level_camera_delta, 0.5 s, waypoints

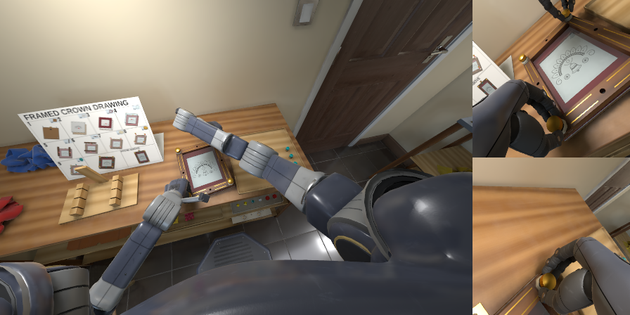R -112 611 502, -1 100 0, 73 0 69, 18, tips 16 31 124, 24 63 126, 6 64 126, -10 43 56, -22 42 51. L -194 611 210, 0 100 0, 23 0 -97, 18, tips 15 -31 124, 23 -64 125, 6 -63 125, -10 -40 61, -21 -40 55. Base. Head -13 57. Camera 1467, 0 84 54, 100 0 0

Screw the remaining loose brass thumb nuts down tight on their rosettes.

R500499499501409500508t500495500i500505500m500505500r500500499l500500500 L500501498500590500485t501491497i499505499m500505498r500499496l500499496 B500500500 E500500
